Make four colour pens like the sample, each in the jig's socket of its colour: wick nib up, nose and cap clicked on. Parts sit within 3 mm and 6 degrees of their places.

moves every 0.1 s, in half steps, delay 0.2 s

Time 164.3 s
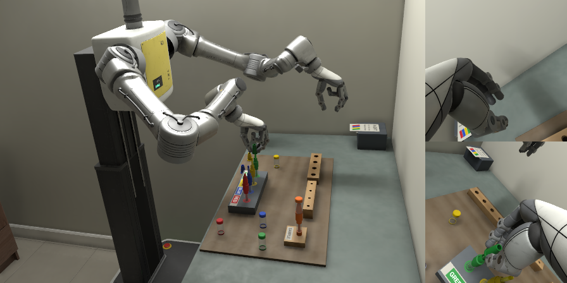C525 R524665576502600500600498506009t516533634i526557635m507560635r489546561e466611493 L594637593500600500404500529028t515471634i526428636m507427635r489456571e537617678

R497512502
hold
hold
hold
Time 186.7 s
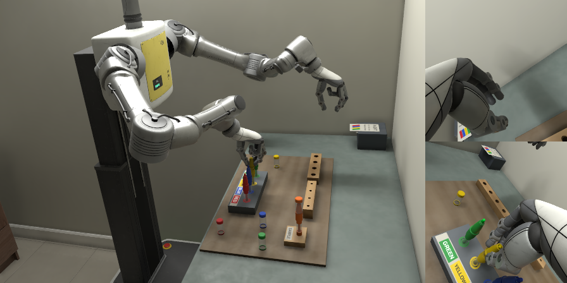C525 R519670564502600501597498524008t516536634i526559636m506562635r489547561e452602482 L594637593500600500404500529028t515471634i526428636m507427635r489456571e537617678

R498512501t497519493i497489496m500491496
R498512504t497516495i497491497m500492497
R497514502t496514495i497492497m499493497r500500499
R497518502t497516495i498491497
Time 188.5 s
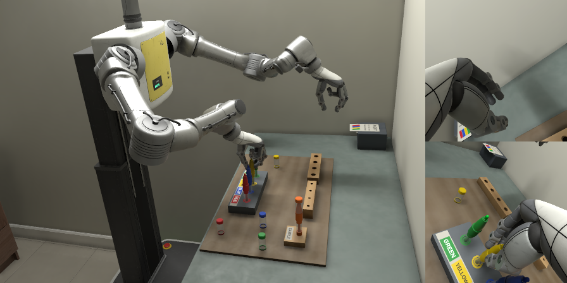C525 R519672564502600500597498524010t516533635i526557635m506561632r489547560e452604483 L594637593500600500404500528028t515471634i526428636m507427635r489456571e537617677

Rt499496500i500506500m500505501r500500501
Rt499493500i501515500m500512502r500498505
Rt499491500i500518500m500515502r500497507
Rt499491500i500516501m501514502r500497507
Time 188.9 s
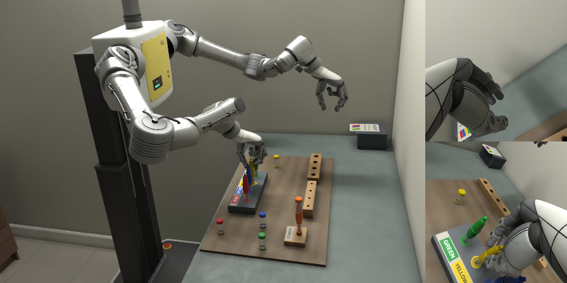C525 R519671564502600500597498524020t515529634i526563635m506567633r489546561e452603482 L594636593500600500404500528028t515471634i526428636m507427635r489456571e537617678

R498490501t499492500i499511501m501510501r500499506
R497474502t499496500r500500504
R498450501t500499500m500501500e504478495
R499424498500502500500r500500501
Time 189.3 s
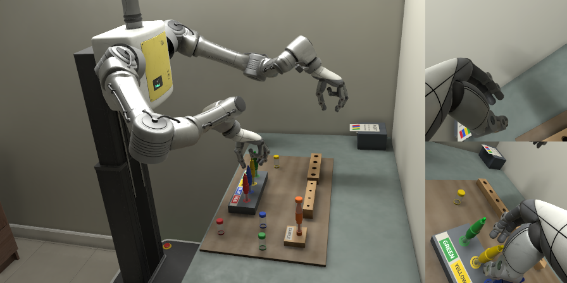C525 R519669564502600501597498524046t513519634i525581636m507582635r489543570e452602482 L594637593500600500404500529028t515471634i526428636m507427635r489456571e537617678

R500422476500504500500r500500501
R502444442500506500500
R501474413500508500500
R500500398501508502500
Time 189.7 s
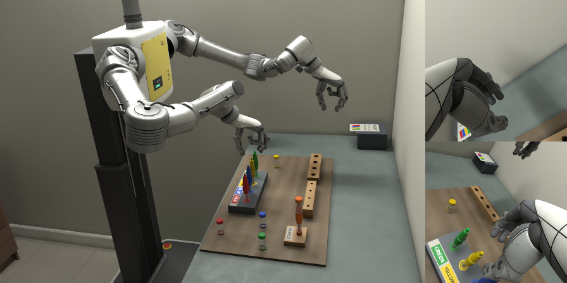C525 R520654557502600500598498521045t513520634i525581636m507581635r489543571e448591478 L594637593500600500404500529028t515471634i526428636m507427635r489456571e537617678

R502520394501510502500
R503534396498510501500
R502546402498510501500
R503554409500510500500
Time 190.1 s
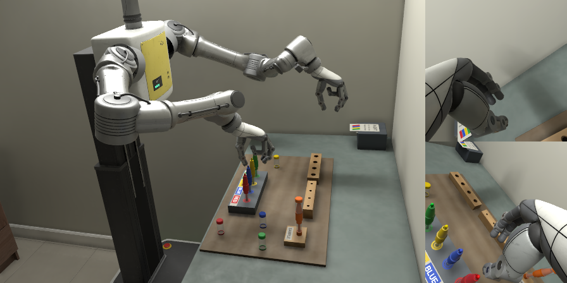C525 R520658534501600501599499514045t513520634i525581636m507581635r489543571e433584473 L594637592500600500404500529028t515471634i526428636m507427635r489456571e537617678

R501564417500510500500
R500574428498510501500
R500568446497508500500
R499550471
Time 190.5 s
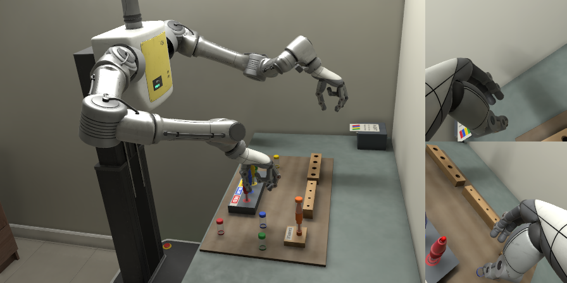C525 R521672515500600501600500507045t514520634i525581636m507581635r489543571e427586472 L594637593500600500404500529028t515471634i526428636m507427635r489456571e537617678

R499530491499502498500
R499510498
hold
hold
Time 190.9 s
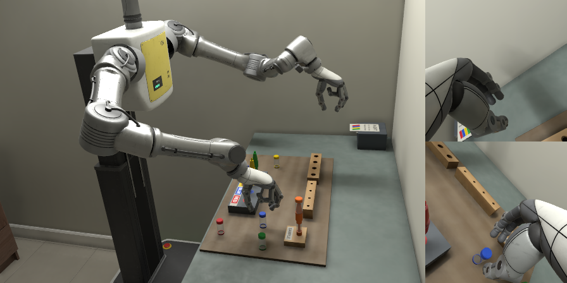C525 R521680510500600500600500505045t514520634i525581636m507581635r489543571e427590473 L594637593500600500404500529028t515471634i526428636m507427635r489456571e537617678

hold
R498510504t501504500i500496500m500497500
R499524506t501506500i500494500m500495500
R500530503i500494500m500495500
R500532503t501505500i500494500m500495500
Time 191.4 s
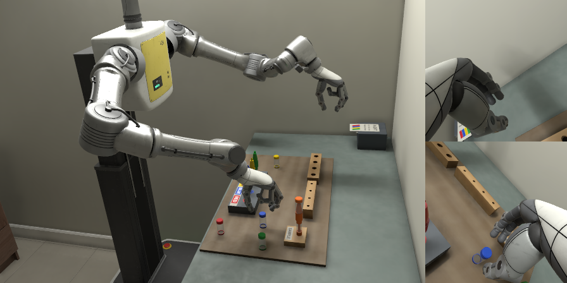C525 R521682510500600500600500505042t514522634i525579636m507580635r489543571e427592473 L594637593500600500404500529028t515471634i526428636m507427635r489456571e537617678

R498526504t501504500i500494500m500495500
R498518504t501504500i500494500m500495500
Rt501505500i500494500m500495500
Rt501505500i500494500m500495500
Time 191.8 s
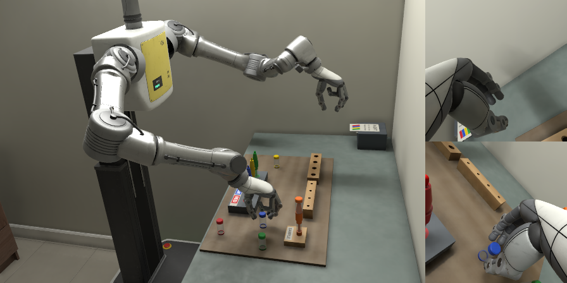C525 R521688510500600500600500505028t515528634i525571636m507573635r489543571e428596474 L594637593500600500404500529028t515471634i526428636m507427635r489456571e537617678

Rt501504500i500494500m500495500
Rt501505500i500493500m500495500
Rt500502500i500493499m500495500
Rt500500499i500499499m500495500
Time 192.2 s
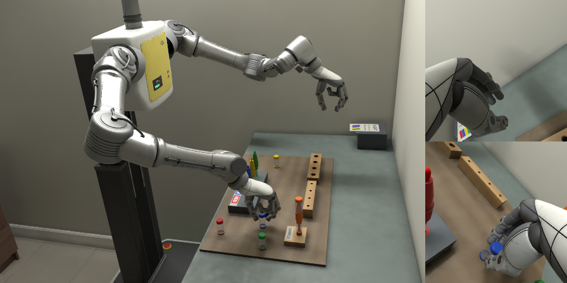C525 R521689510500600500600500505017t516533634i526564636m507567635r489543571e428596474 L594637593500600500404500529028t515471634i526428636m507427635r489456571e537617678

Rt501507498i499496498m500498499
Rt502518495i498493497m500496497r500500497
Rt502520494i498491497m499495496
Rt502517495m499493497r500500497
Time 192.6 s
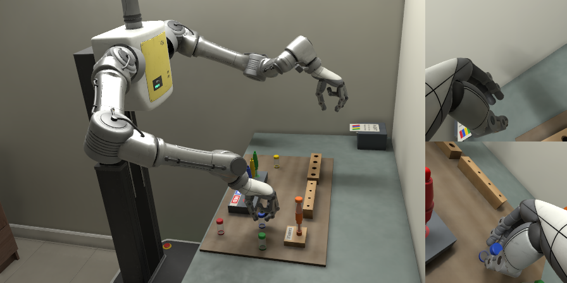C525 R521689510500600500600500505014t516533634i526562635m507564636r489543571e428596474 L594637593500600500404500529028t515471634i526428636m507427635r489456571e537617678

Rt501516495i498490497r500500497
Rt501515495r500500497
Rt501515495m500493497r500500497
Rt501516496r500501497
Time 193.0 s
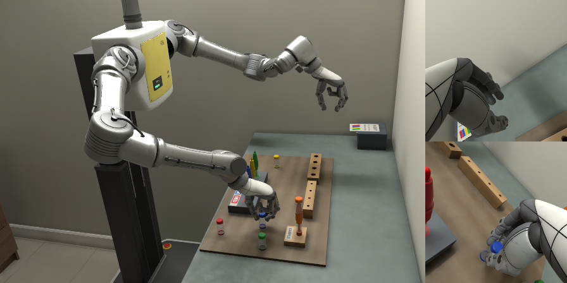C525 R521689510500600500600500505012t516535634i526562636m506565635r489544567e428596474 L594637593500600500404500529028t515471634i526428636m507427635r489456571e537617678

Rt501516496r500501497
R498484504t501516495r500501497
R498464504500498500500t501516495
R497436512500496500500t501516495r500501498
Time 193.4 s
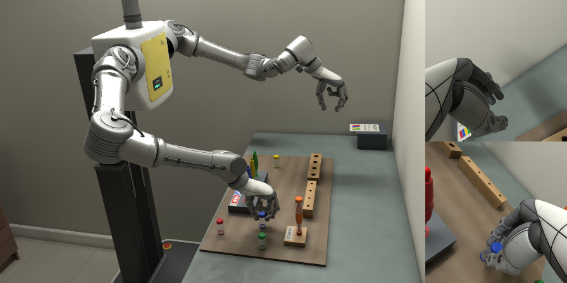C525 R521688510500600500600500505012t516535634i526562636m506565635r489544563e428595474 L594637593500600500404500529028t515471634i526428636m507427635r489456571e537617678

R494418526500494500500t501516495
R492410543500492500500t501517494r500502499
R490412557500490500500t501519493i498489496m500491496
R489420570501490502500t501521492i498488495
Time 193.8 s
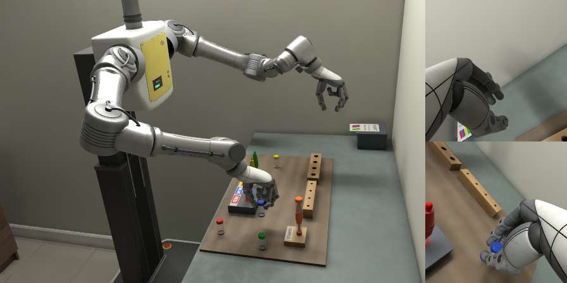C525 R521674514501600500600499508012t516535634i526562636m506565635r489546561e426586472 L594637593500600500404500529028t515471634i526428636m507427635r489456571e537617678

R488428578501490502500t501522492i497487495m500490495
R486440587500490500500t501522492
R486448592500488500500t501522492
R487462594501490502500t501522492
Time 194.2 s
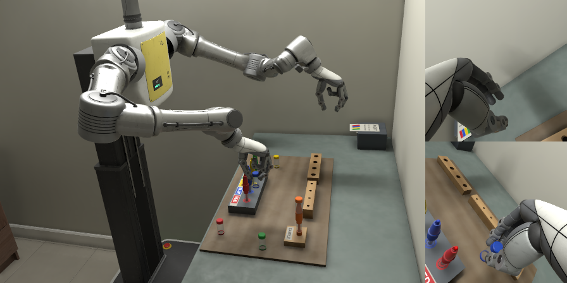C525 R518657529501600500599499516011t516535634i526561636m507564635r489547560e429581472 L594637593500600500404500528028t515471634i526428636m507427635r489456571e537617678

R486478589501492502500t501522492
R490498564500494500500t501522492
R493512535500496500500t501522492
R495512516t500519494i498489496m499492496
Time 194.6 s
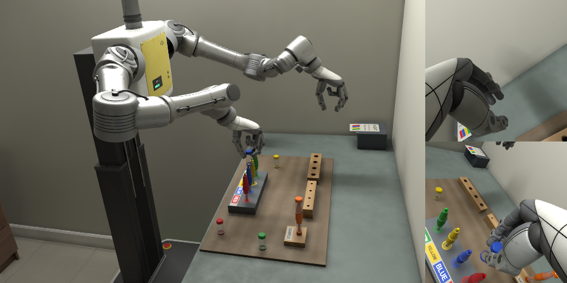C525 R515651548501600500597499523012t516535634i525561636m507564635r489547560e439585474 L594637593500600500404500529028t515471634i526428636m507427635r489456571e537617678

R496504505t500515495i499491497m500493497
Rt500515495
Rt500515495i498491497
R500500503t500518494i497490496m499492496
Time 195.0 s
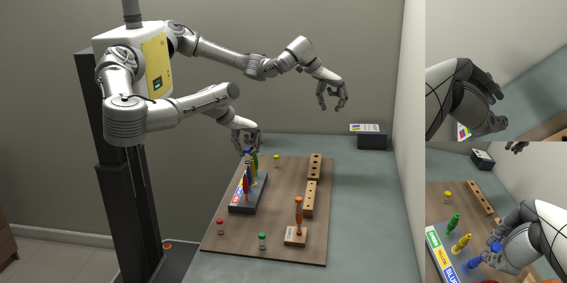C525 R515653550501600500597499524012t516535634i526561636m507564635r489547560e440586475 L594637592500600500404500529028t515471634i526428636m507427635r489456571e537617678

R501510504t501523492i497488495m499490495
R499522506t501523491e510508503
R498536504t501523492e508516504
R498544501t501523492e504528505
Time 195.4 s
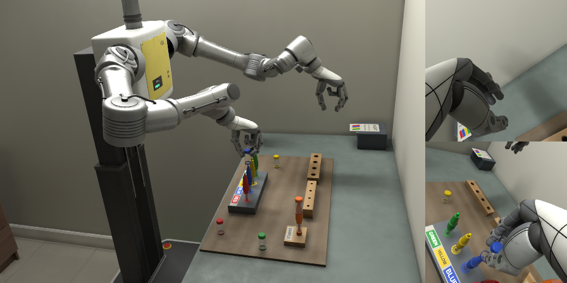C525 R515655551500600500597499524011t516535634i526561635m507564634r489547560e440587475 L594637593500600500404500529028t515471634i526428636m507427635r489456571e537617678

R497540502t501523492
R497530502t501523492
R500520503t501523492
R498514504t501523492
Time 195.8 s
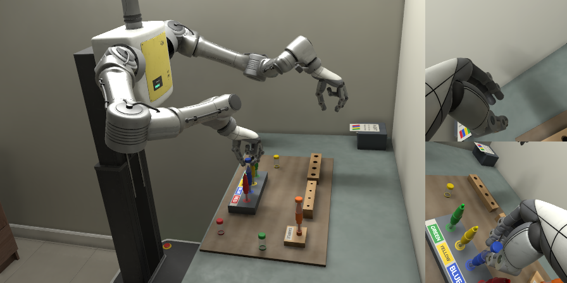C525 R515664551500600501597500524011t516535634i527560635m507564634r489547560e440592476 L594637593500600500404500529028t515471634i526428636m507427635r489456571e537617678

R498514504t501525491i496488496m499489496
R498518501t502528489i496486495m499488495
R499524498t502531487i496485494m499487494
R499528498t504532486i496483493m500486494
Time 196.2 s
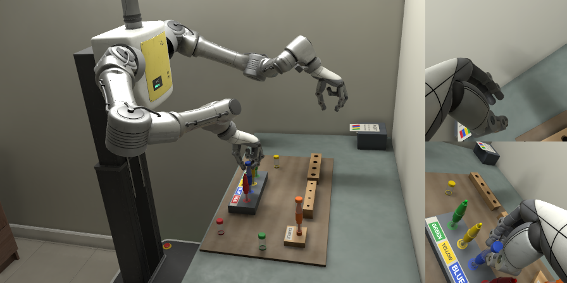C525 R515666551501600501597499524011t516535634i526561636m506564634r489547560e441594476 L594636593500600500404500529028t515471634i526428636m507427635r489456571e537617678

R497524500t504532486
Rt504532486
Rt503531487
Rt503531487
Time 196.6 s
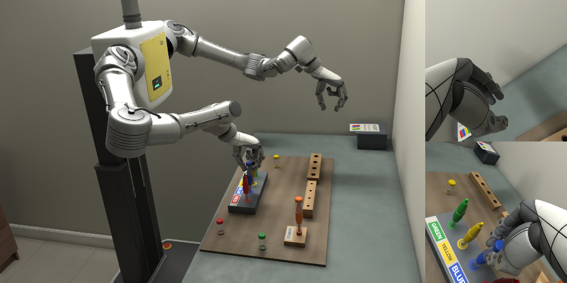C525 R516667551501600501597498524010t516536633i526560635m506564634r489547560e441595476 L594637593500600500404500529028t515471634i526428636m507427635r489456571e537617677

Rt502524491i497488495m500489496
R496512498t501509498i499496499m500496499
R496504498t500499500i500501500m500500501
R496498498m500501500
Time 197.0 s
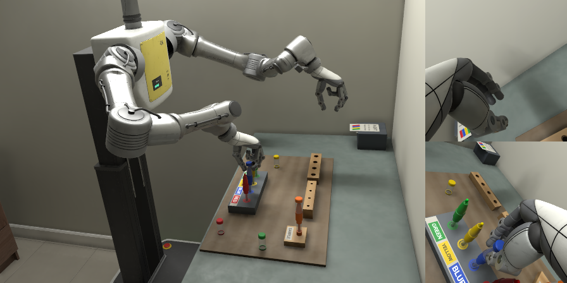C525 R516667551501600501597498524010t516536634i526560635m506565634r489547560e441595476 L594637593500600500404500529028t515471634i526428636m507427635r489456571e537617677

R496492501i500501500
R497492502t500500499i500501500m500501500
Rt500498500i500503500m500503500
Rt499494500i500509500m500507500r500499503
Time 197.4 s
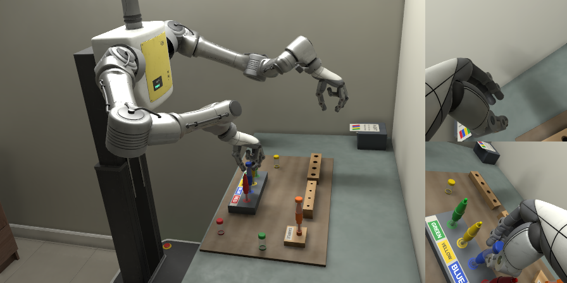C525 R515666551500600501597499524014t516534634i526562636m506567634r489547560e440594476 L594637592500600500404500529028t515471634i526428636m507427635r489456571e537617677

R498496504t498491500i499516499m500512500r500497506
Rt498490500i499515499m500512500r500497507
R500496503t498491500i500511500m500510501r500498507
R500482503m500505501
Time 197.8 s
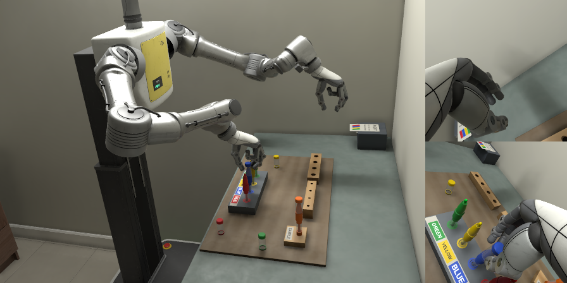C525 R515666551501600500597499524032t515526634i525574635m506576635r489545565e440594476 L594637593500600500404500529028t515471634i526428636m507427635r489456571e537617678

R498466501t500498500m500501500r500500503
R494450499m500499500
R489442491500502500500
R474458464500504500500
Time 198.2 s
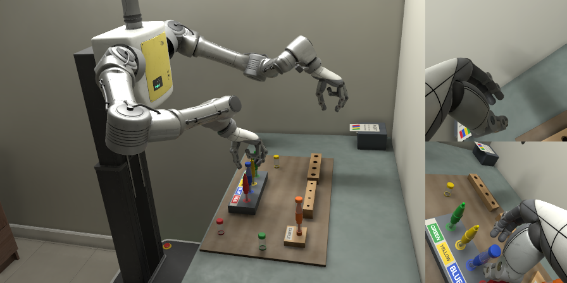C525 R515661550501600500597499524046t514520634i526581635m506583635r489543571e440589475 L594637593500600500404500529028t515471634i526428636m507427635r489456571e537617678

R460484438500506500500
R451508422500508500500
R447522417498510501500
R447534420500510503500
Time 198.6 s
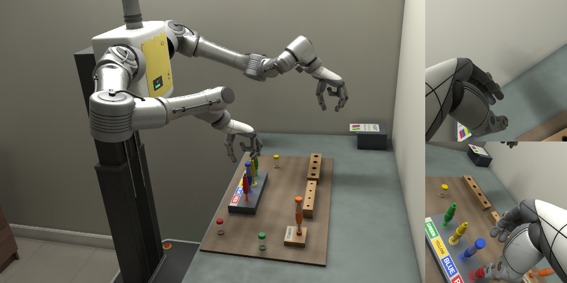C525 R509654540501600500598499520045t514520634i526581635m506582635r489544571e425579472 L594637593500600500404500529028t515471634i526428636m507427635r489456571e537617678

R449542421500510500500
R452550424500510500500
R453556428498510501500
R457560435498510501500
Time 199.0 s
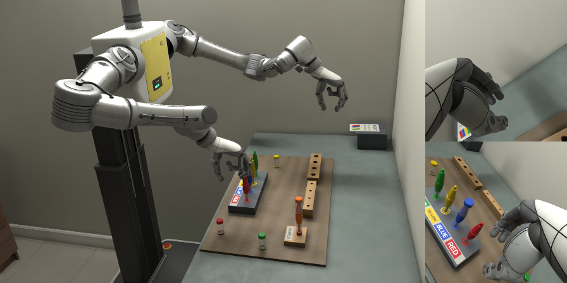C525 R498663522501600500599499513045t514520634i526581635m506582635r489544571e410571472 L594637593500600500404500529028t515471634i526428636m507427635r489456571e537617678

R462562444500508500500
R474550462500506500500
R486534481498504501500
R494516495
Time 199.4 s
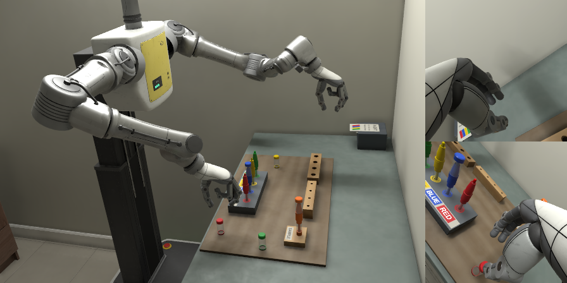C525 R489676508500600501600500506045t514520634i526581635m506582635r489544571e405572472 L594637593500600500404500529028t515471634i526428636m507427635r489456571e537617678

hold
R498498504
hold
R498500504t500501500i500498500m500498500
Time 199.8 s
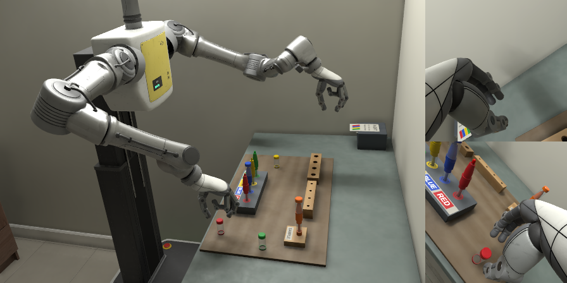C525 R488679506500600500600500505045t514520634i526581635m506582635r489544571e405574472 L594637593500600500404500529028t515471634i526428636m507427635r489456571e537617678

R500510503t501504500i500495500m500495500
R500522503i500495500
R498530504t501504500i500495500m500495500
R497534502t500503500i500495500m500495500
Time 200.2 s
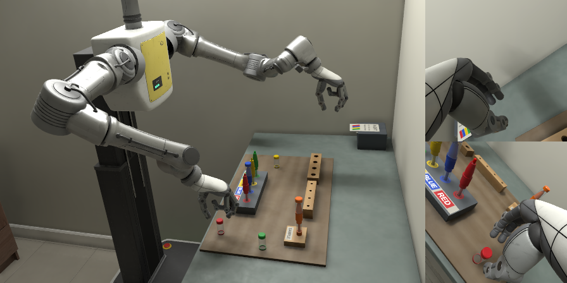C525 R488681506500600500600500505040t514522634i526578635m506579635r489544571e405576472 L594637593500600500404500529028t515471634i526428636m507427635r489456571e537617678

R500526503t500503500i500495500m500495500
R500516503t500503500i500495500m500495500
R497508502t500503500i500495500m500495500
Rt500503500i500495500m500495500
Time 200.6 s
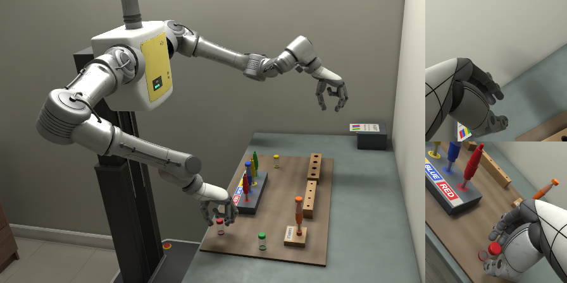C525 R488688506500600500600500505030t515526634i526572635m506572635r489544571e406581472 L594637593500600500404500529028t515471634i526428636m507427635r489456571e537617678

Rt501503500i500495500m500495500
Rt501503500i500495500m500495500
Rt501504501i500494500m500495500
Ri500494500m500495500
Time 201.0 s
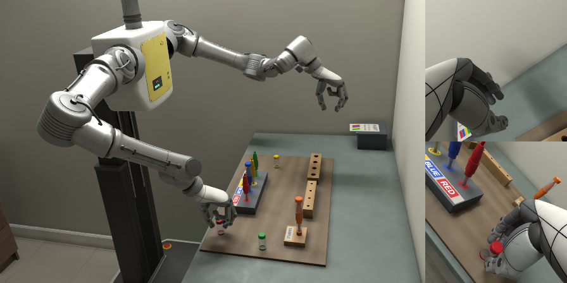C525 R488689506500600500600500505020t515530634i526566636m506566635r489544571e406581472 L594637593500600500404500529028t515471634i526428636m507427635r489456571e537617678

Rt500499500i500494500m500495500
Rt501506499i499497499m500498499
Rt502516495i498495497m500495497r500500498
Rt503525492i498492496m500493495r500500497
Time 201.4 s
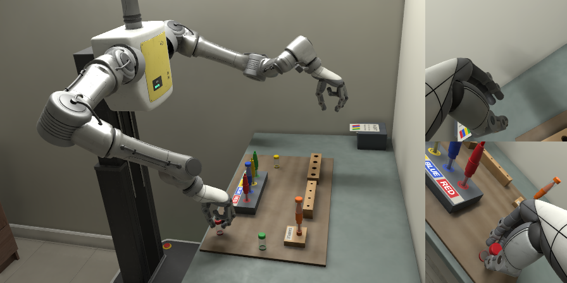C525 R488689506500600500600500505015t515529635i526560636m506561636r489544571e406581472 L594637593500600500404500529028t515471634i526428636m507427635r489456571e537617678

Rt502524492i498489496m500491495r500500497
Rt502522493i497487495m499489495r500500497
Rt502521493m499489495r500500497
Rt502521493r500500497
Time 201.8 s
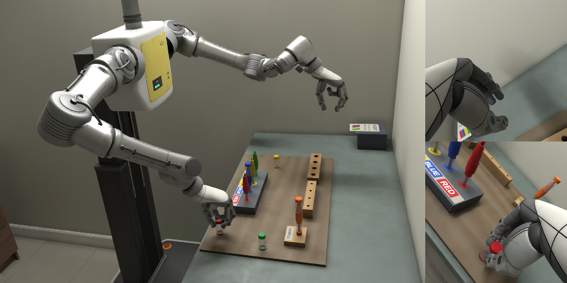C525 R488689506500600500600500505012t516534634i527562636m507562635r489544568e406581472 L594637593500600500404500529028t515471634i526428636m507427635r489456571e537617678

R500496503t502522493r500501497
R500484503t502522493r500501497
R499468506t502522493r500501497
R504446512t502522493
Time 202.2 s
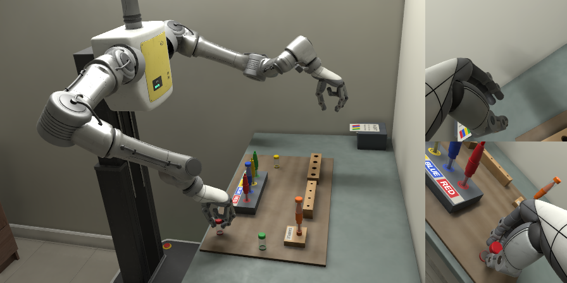C525 R488688506500600500600500505012t516534634i526562636m506561635r489544564e406580472 L594637593500600500404500529028t515471634i526428636m507427635r489456571e537617678

R511426519t502522493r500501498
R520416530t501522492
R528418542t501522492m500490496r500502499
R536424553t501522492
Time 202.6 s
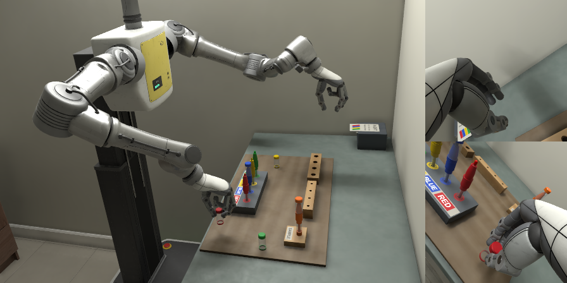C525 R490675509500600500600500505012t516534634i526562636m506561635r489545561e405572472 L594637593500600500404500529028t515471634i526428636m507427635r489456571e537617678

R541432559500498500500t501522493e536498496
R546442563t501522493m500490495
R551450569t501522493
R550464572t501522492
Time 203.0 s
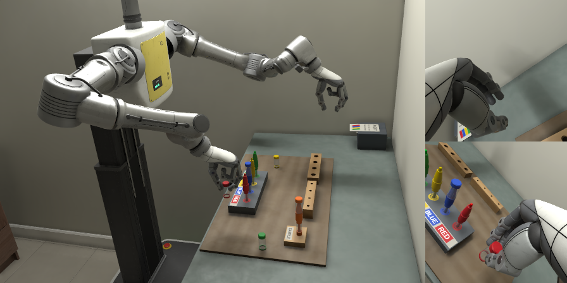C525 R499660520500600500600500506012t516534634i526562636m506562635r489547560e413571472 L594637593500600500404500529028t515471634i526428636m507427635r489456571e537617678

R547476567t501522492
R537488550t501522492
R522498533t501522492
R507500517t501522492
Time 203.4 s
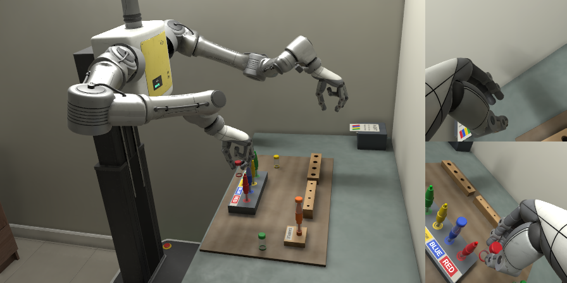C525 R509653534499600500600501506012t516534634i526562636m507562635r489547560e427579472 L594637593500600500404500529028t515471634i526428636m507427635r489456571e537617678

R500498507500498497500t501522492
Rt501522493
R498498501500500500500t501522493
R500498503t501522493
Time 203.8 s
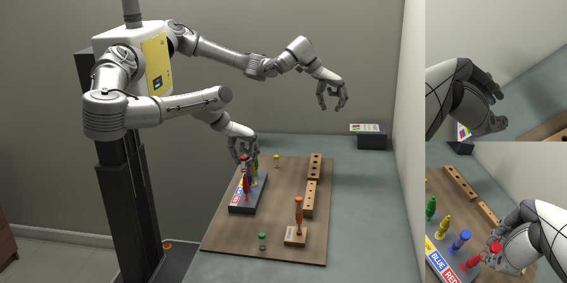C525 R511653537500600500600500507012t516534634i526562636m507562635r489547560e429581472 L594637593500600500404500529028t515471634i526428636m507427635r489456571e537617678

Rt501522492
R500500503t501526490i497486494m499488494
R498510504t502531487i497483493m499485492
R499520506t502532487i497482493
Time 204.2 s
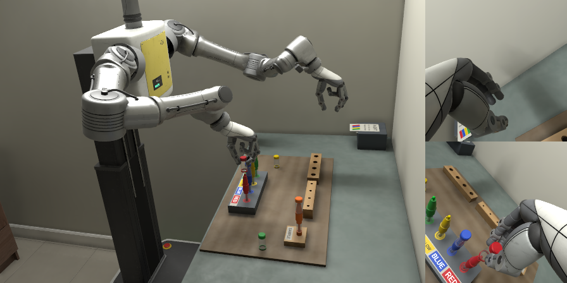C525 R512653537500600500600500506012t516534634i526561636m507562635r489547560e429581472 L594637593500600500404500529028t515471634i526428636m507427635r489456571e537617678

R499534506t502532487
R498546504t502532487i495483493
R497542502t502532487i494484493
R498530501t502532487
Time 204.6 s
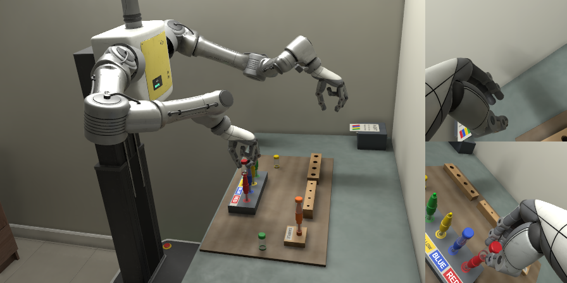C525 R512659537500600500600500506011t516534634i528560636m508562635r489547560e430586473 L594637593500600500404500529028t515471634i526428636m507427635r489456571e537617678

R498520504t503532487
R498514504t503532487
R497516502t503532486
R497522502t503532486
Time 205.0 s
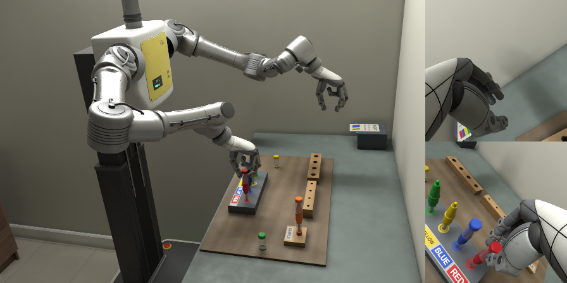C525 R512666537500600500600500507011t516534634i527561636m508561635r489547560e431589473 L594637593500600500404500529028t515471634i526428636m507427635r489456571e537617678

R497526500t503532486
R496530498t504533487
Rt504533487
Rt504533486
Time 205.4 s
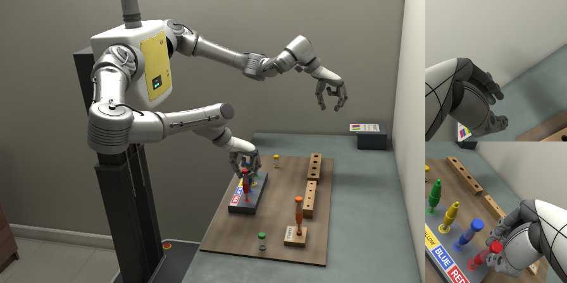C525 R512667538501600500600499507011t516533634i527560635m508561634r489547560e431590474 L594637593500600500404500529028t515471634i526428636m507427635r489456571e537617678

Rt504533486
Rt504533486
R496516501t503526491i496488495m498489495
R496504501t501509498i499496499m499496499
R496492501t500499500i501500500m501500500
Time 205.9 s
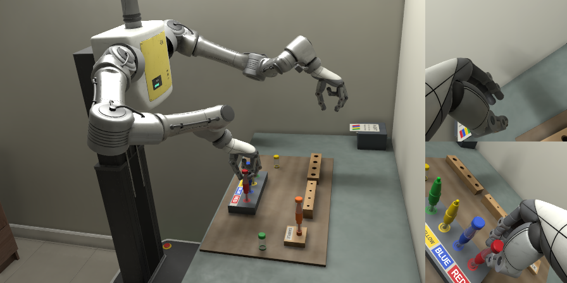C525 R512668538501600500600499507011t516534634i527560635m508561634r489547560e431591474 L594637593500600500404500529028t515471634i526428636m507427635r489456571e537617677

R496492501i501500500m501501500
Rt500500499
Rt500500499i499501500m500501500
Rt500498500i499503500m500503500
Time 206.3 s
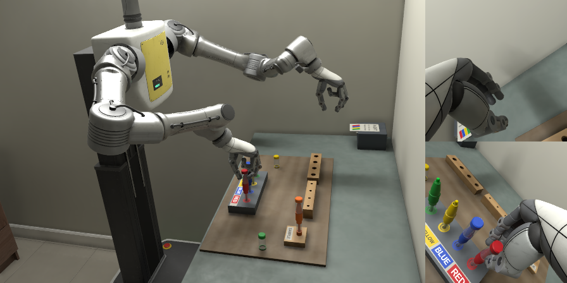C525 R512667537500600500600500506015t515531634i528562636m508562634r489547560e430590473 L594637592500600500404500529028t515471634i526428636m507427635r489456571e537617678

Rt499495500i499509499m500509500r500499503
Rt499492500i499514499m499513500r500497506
Rt498491501i499514500m499513501r500497507
R500496503t499491500i500511500m499511500r500498507
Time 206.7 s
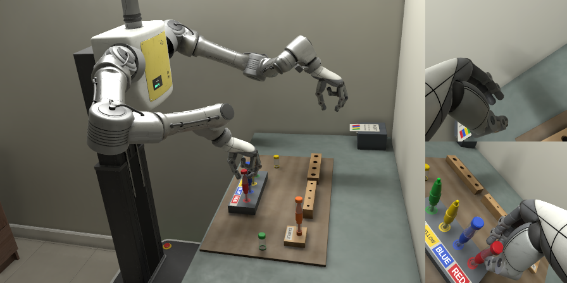C525 R512667537500600500600500506024t515528634i526568635m508568634r489546562e431590473 L594637593500600500404500528028t515471634i526428636m507427635r489456571e537617678

R500482503t499495500i500506500m500506500
R500466503t500499500m500503500r500500503
R499446506
R503432515r500500501
